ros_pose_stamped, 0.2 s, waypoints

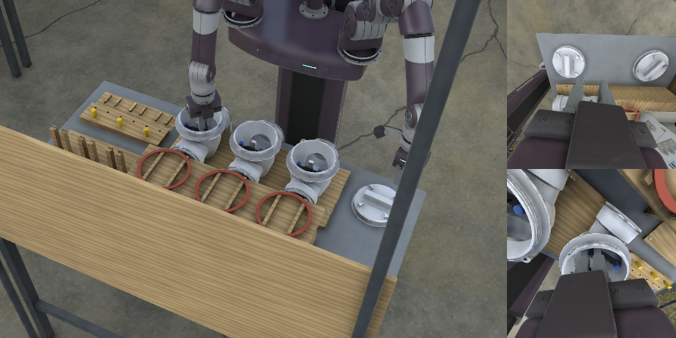R 361 -171 156, -1 0 -100, 71 -70 -1, 11. L 409 433 282, 0 0 -100, 99 -17 0, 30. Base. Camera 1574 491 1559, -61 -25 -76, -41 91 3
right_pose: {position: {x: 0.3612, y: -0.1713, z: 0.1560}, orientation: {x: -0.922, y: -0.386, z: 0.004, w: 0.002}}
right_gripper: {position: 0.0109}
left_pose: {position: {x: 0.4086, y: 0.4332, z: 0.2819}, orientation: {x: -0.763, y: -0.646, z: -0.002, w: 0.000}}
left_gripper: {position: 0.0298}
base: {forward: 0.0000, left: 0.0000, turn_left: 0.000}

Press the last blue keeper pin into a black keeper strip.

right_pose: {position: {x: 0.3607, y: -0.1708, z: 0.1568}, orientation: {x: -0.922, y: -0.386, z: 0.005, w: 0.002}}
right_gripper: {position: 0.0000}
left_pose: {position: {x: 0.4083, y: 0.4333, z: 0.2819}, orientation: {x: -0.763, y: -0.646, z: -0.002, w: 0.000}}
base: {forward: -0.0001, left: 0.0002, turn_left: 0.000}
